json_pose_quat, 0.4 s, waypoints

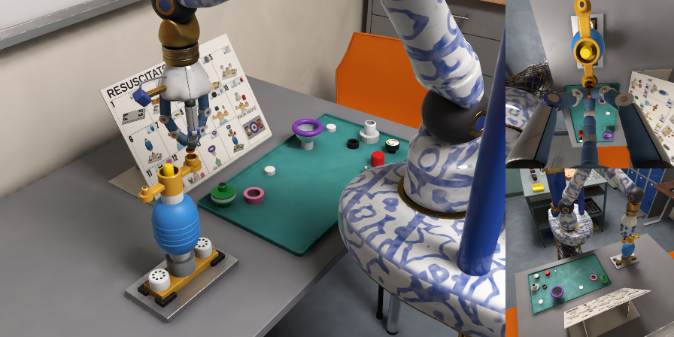R 429 267 299, -1 0 -100, 83 -56 -1, 1, tips 0 -10 146, 8 4 146, -5 3 146. Base. Camera -248 896 833, 54 -64 -55, -78 -63 -3
{"arm": {"position": [0.429, 0.267, 0.299], "rotation": [0.003, -0.882, -0.470, 0.002], "gripper": 0.001, "thumb": [0.000, -0.010, 0.146], "index": [0.008, 0.004, 0.146], "middle": [-0.005, 0.003, 0.146]}, "base": [0.000, 0.000, 0.000]}

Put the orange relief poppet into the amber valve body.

{"arm": {"position": [0.430, 0.267, 0.285], "rotation": [0.004, -0.884, -0.467, -0.001], "gripper": 0.000, "thumb": [0.000, -0.002, 0.142], "index": [-0.002, -0.003, 0.140], "middle": [0.003, -0.002, 0.141]}, "base": [0.000, 0.000, -0.001]}
